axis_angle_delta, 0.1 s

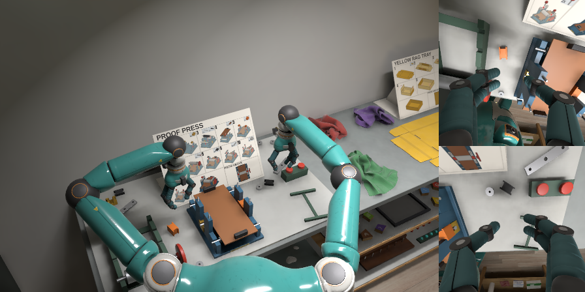R 630 -148 154, 1 0 -100, 48 -88 0, 40, tips 0 -29 145, 12 27 146, -12 28 147. L 414 225 176, 0 -1 -100, 64 -77 0, 40, tips 0 29 145, 12 -28 146, -12 -28 147. Base. Camera -531 54 1177, 78 3 -63, 3 -100 0

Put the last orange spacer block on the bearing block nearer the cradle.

right position: 0.0 0.0 0.0; gripper: 4.0; thumb: 0.0 0.0 0.0; index: 0.0 0.0 0.0; middle: 0.0 0.0 0.0
left position: -0.8 2.6 -4.5; rotation: 0.13 0.06 0.99 3.5; gripper: 4.0; thumb: 0.0 0.0 0.0; index: 0.0 0.0 0.0; middle: 0.0 0.0 0.0
base: 0.0 0.0 0.0
